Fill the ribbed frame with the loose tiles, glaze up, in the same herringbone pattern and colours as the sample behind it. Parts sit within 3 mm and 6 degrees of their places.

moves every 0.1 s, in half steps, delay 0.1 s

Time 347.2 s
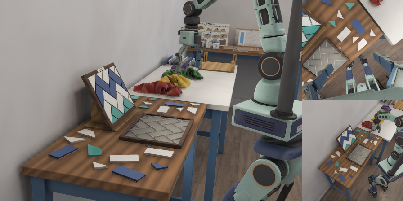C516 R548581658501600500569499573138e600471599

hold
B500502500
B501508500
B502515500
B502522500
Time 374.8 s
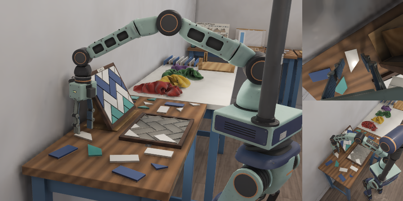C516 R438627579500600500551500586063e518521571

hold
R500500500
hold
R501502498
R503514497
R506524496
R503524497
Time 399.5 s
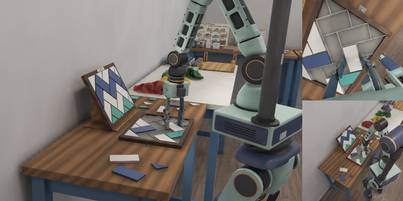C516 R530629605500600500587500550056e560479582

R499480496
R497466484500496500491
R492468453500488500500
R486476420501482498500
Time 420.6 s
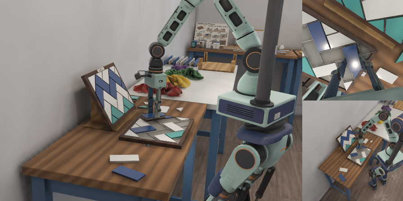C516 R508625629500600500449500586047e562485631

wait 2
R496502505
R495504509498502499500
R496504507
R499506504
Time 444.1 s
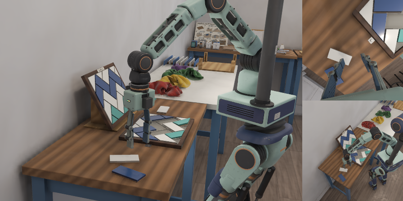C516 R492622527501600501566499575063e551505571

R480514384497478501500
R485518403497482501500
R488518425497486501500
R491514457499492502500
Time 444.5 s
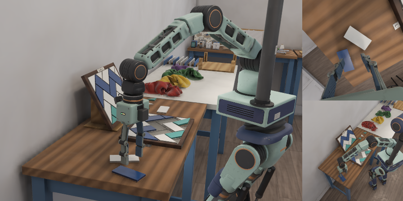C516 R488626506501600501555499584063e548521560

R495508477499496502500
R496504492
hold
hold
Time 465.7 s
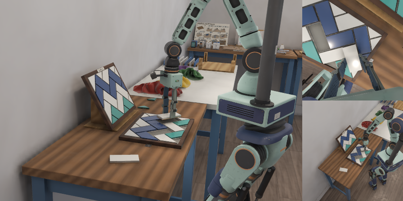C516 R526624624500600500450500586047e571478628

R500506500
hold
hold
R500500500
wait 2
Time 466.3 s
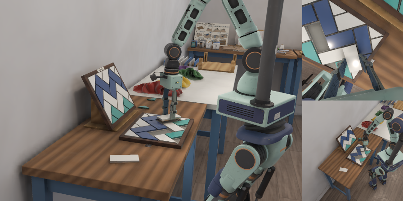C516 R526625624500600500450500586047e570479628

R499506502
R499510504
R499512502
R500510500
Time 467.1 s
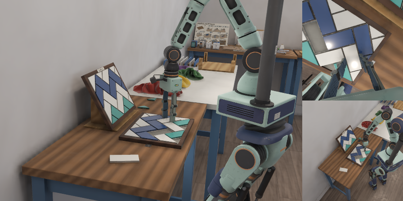C516 R525628625500600500450500586057e568481629

hold
R500496500
R497480503500502500500
R494466513500504500490
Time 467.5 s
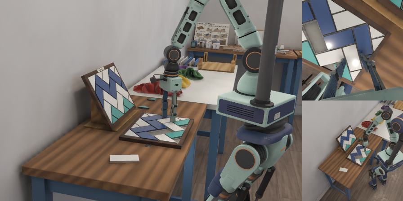C516 R525626625500600500450500587057e569480629

R479470539500514500500
R461484569498524499500
R449496595498532499500
R442500608500536500500
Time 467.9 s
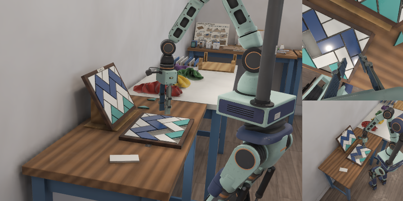C516 R518622639501600500465501594046e570481635

R441500611502538501500
R441502611501538503500
R441508613501538503500
R444516604500536500500
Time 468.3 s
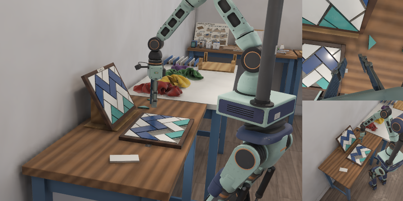C516 R503623666500600499497501600047e563489645

R453518588502530501500
R464518566502522501500
R480512538501514503500
R489508520
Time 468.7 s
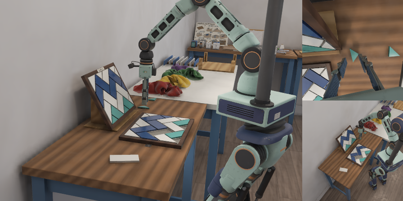C516 R497626678501600499511501599047e557498652

hold
R497502501
hold
hold
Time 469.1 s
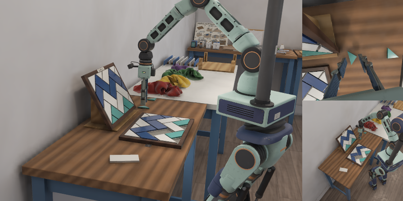C516 R496627679500600500511500599047e557499652

hold
R502514501500502500500
R503526503
R501526503
R500514500500500500480
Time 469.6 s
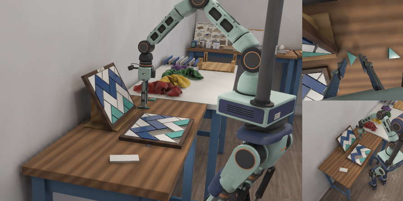C516 R497630680500600500512500599047e556501653

R500506500
R500502500
hold
R500496500
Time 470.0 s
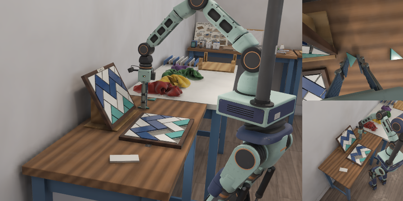C516 R497632680500600500512500599031e555501653

R501480496500498500500
R505464485500494500494
R516454450500482500500
R527456414500468500500
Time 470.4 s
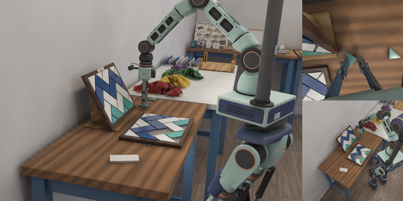C516 R498626677500600500509500600030e559496650

R534470387500458500500
R540488370501452498500
R543498367501450498500
R543500367499450497500
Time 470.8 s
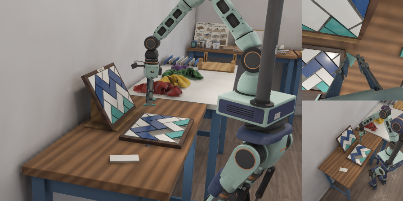C516 R506621648500600501471499596030e565485639

R543500365498448499500
R541500364498448499500
R541500366499450497500
R543500367499450497500
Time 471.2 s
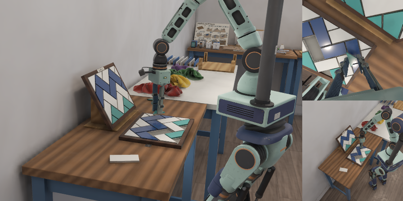C516 R516621619500600501437500578030e568480627

R543500365498448499500
R543500365498450499500
R540500368498452499500
R538500376498454499500
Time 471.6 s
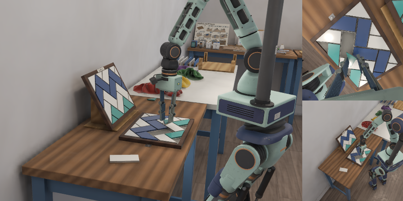C516 R524621593500600501415500553030e568479616

R534502393498460499500
R526506418498468499500
R514510450498480499500
R505514477498492499500
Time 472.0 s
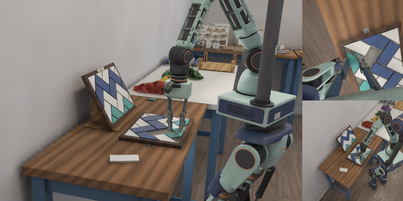C516 R531622571500600500404500526030e565480608

R502512492
R500510500500500500500
R499506502
R498504499
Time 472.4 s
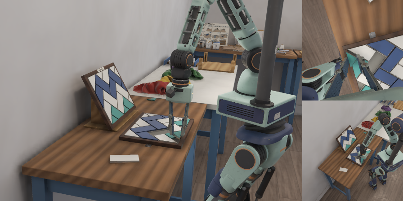C516 R531624570500600500403500525030e563481607

hold
hold
hold
R496506501
R494510500
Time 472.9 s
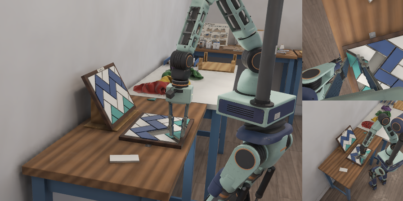C516 R531625570500600500403500526030e563482607

R494512498
R498512499
R500508500
R502504501500500500510
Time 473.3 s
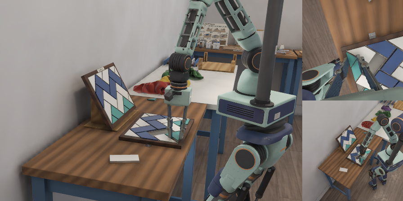C516 R529627570500600500403500525030e561483606

R502502501500500500509
hold
hold
R498496499
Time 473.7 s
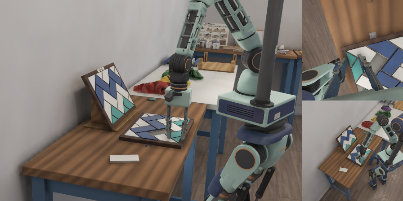C516 R530628570500600500403500525041e560483606

R497480497500502500500
R488466490500508500523
R464470468500526500500
R436484444500544500500
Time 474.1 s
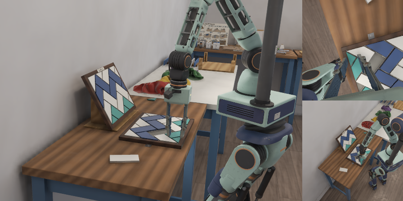C516 R526622567500600500406500534046e562482606

R416496427500558500500
R405500417500568500500e448548452
R400502413500570500500e446556445
R398504413500570500500
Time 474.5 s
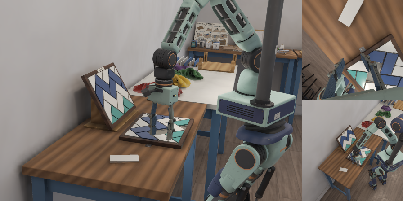C516 R509622552501600500428500569063e552492595

R400508413499570502500
R405514417499566502500
R417518431499556502500
R437520448499542504500
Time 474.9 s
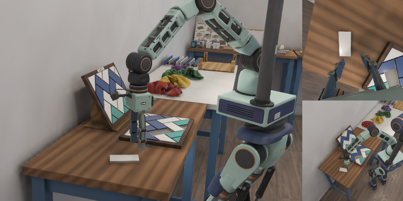C516 R488624534502600501471500596063e543509581

R462514469499526504500
R481508486499512502500
R491502495497504501500
hold
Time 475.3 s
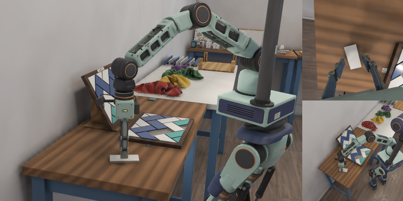C516 R481627528501600500488500599063e540515577

hold
hold
hold
R503514503
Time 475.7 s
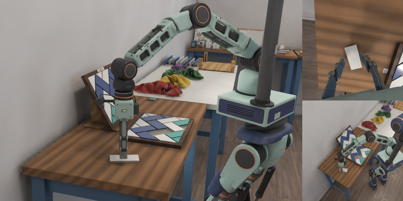C516 R481627528500600500488500599063e541515577

R507526504
R507526504
R504514501500498500480
R500506500
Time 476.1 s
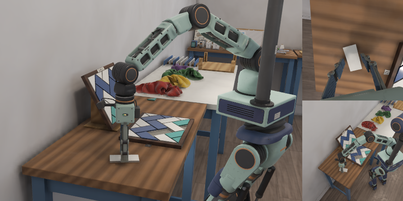C516 R482631529500600500487500599063e540516577

hold
hold
hold
hold
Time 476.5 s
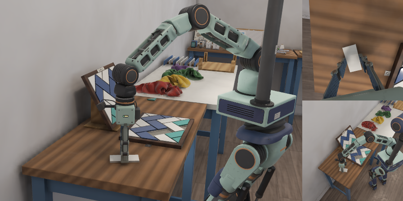C516 R482631529500600500487500599047e540516577

R500496500500500500493
R503480505500500500504
R508462513499498502500
R524454543499492502500
R542456579500486500500
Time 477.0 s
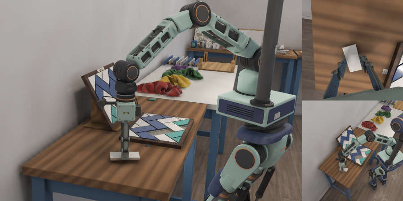C516 R483626531499600499485500599047e543509581

R559470605501480498500
R567486618503478499500
R570496623503476499500
R569498627501476498500
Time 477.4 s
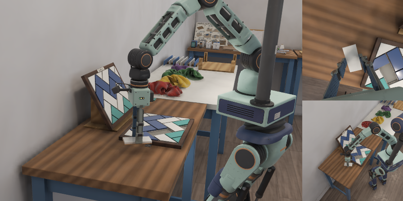C516 R496621554499600500471500596047e552492596

R566500622501478498500
R564502615503478499500
R554502595503482499500
R540504572501486498500
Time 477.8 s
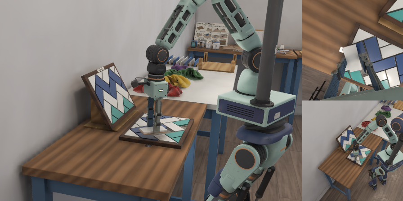C516 R511621582499600499454500589047e561483610

R525510546501490496500
R512514523
R502514507
R501510503502500501500
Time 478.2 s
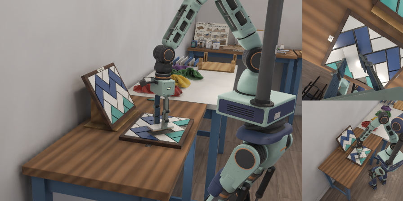C516 R515623588501600500450501587047e561483613

R500506500
hold
hold
R500500500
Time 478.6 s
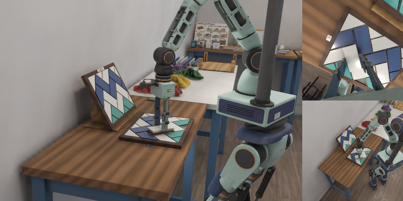C516 R515625588500600500450500586047e561483612

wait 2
R501504503
R501510503
R501512503
R500510500
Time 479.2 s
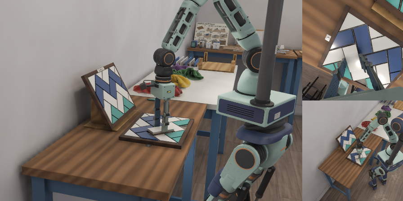C516 R515626589500600500450500586047e559484612

R500508500
R500506500499500502510
R500502500500500500508
hold
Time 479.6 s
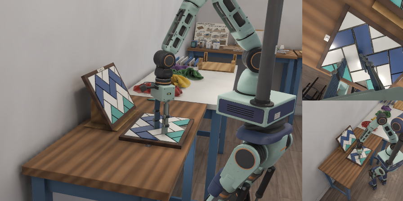C516 R515628589500600500450500587056e559484612

hold
R500498500
R501480504
R500464515499500502491
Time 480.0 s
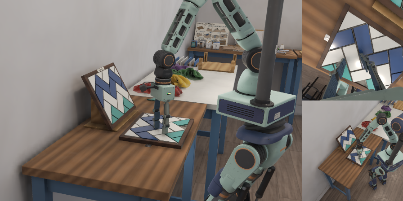C516 R515625589500600500450500586054e560484612

R497470549
R495486587
R493496615
R492498630
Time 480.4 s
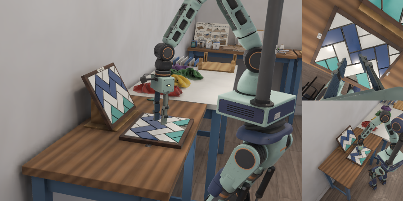C516 R514622610499600500450500586047e565481621

R493500634
R490502635
R490500635500498500500
R492500636
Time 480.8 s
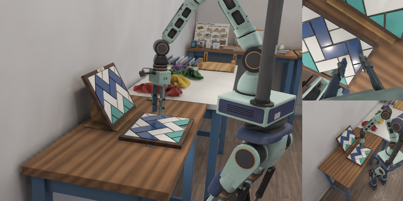C516 R512622636500600499449501586047e567483636

R492500636
R492500636
R491500640
R492500636
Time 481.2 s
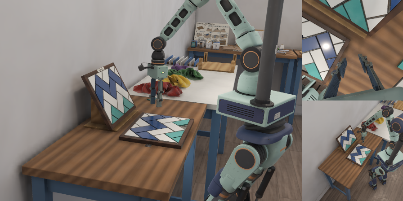C516 R511622666500600499449501586047e569488651

R490500635
R491502634
R492508636
R493514628
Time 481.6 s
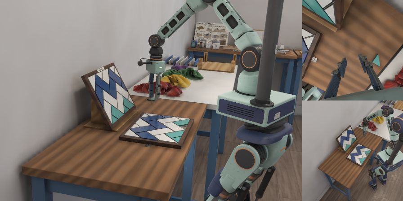C516 R509623699500600499449501586047e570497665

R494518605502498501500
R495518582
R495514549
R497508522
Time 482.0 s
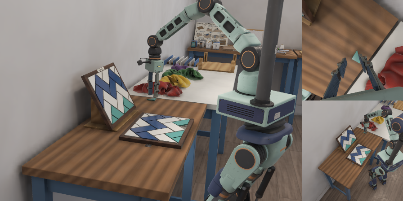C516 R508626714501600499448501586047e569508674

R498504506
R499500502
hold
hold
hold
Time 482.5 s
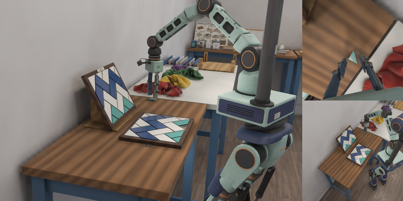C516 R508627715500600500448501586047e569508674

hold
R505514497
R508528496502502501500
R507528498
R500514500500500500480
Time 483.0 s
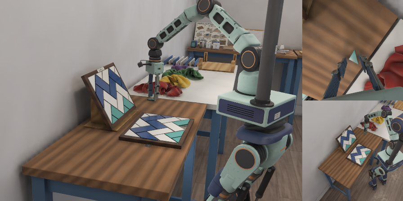C516 R509630714500600500449500586047e568509674

R500506500
hold
hold
hold
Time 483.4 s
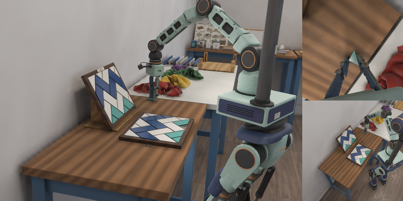C516 R509632715500600500449500586031e568510674

hold
R499496497500500500494
R499480496500502500500
R504464487500508500500
R513454458500526500500
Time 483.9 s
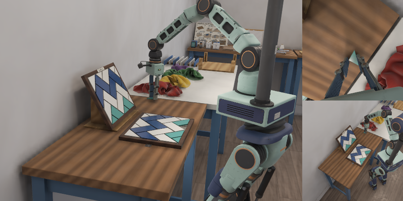C516 R509628713500600500451500587030e569506673

R521456427500546500500
R527472402498560499500
R531488390498570499500
R533496384499574497500
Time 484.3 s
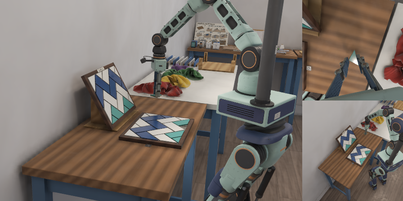C516 R515621694499600501492499600030e571492659

R533498383499574497500
R533500384498574499500
R535502385496574499500
R533502383496574499500
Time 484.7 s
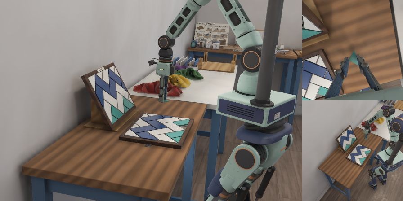C516 R522621668499600501546500589030e571482642

R533500383499574497500
R534500381499576497500
R533500383498576499500
R533500384498574499500
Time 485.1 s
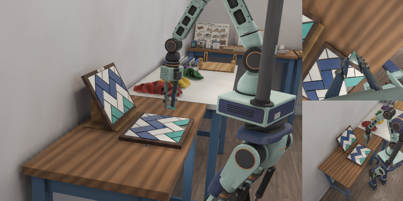C516 R529621643499600501586500551030e573476625

R534500381499576497500
R533500384499574497500
R531500390498570499500
R527502408498558499500
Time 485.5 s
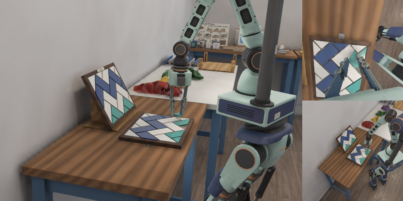C516 R536621618500600501600500498030e578473610

R521504427498546499500
R512510457498528499500
R505514478498514499500
R502512492
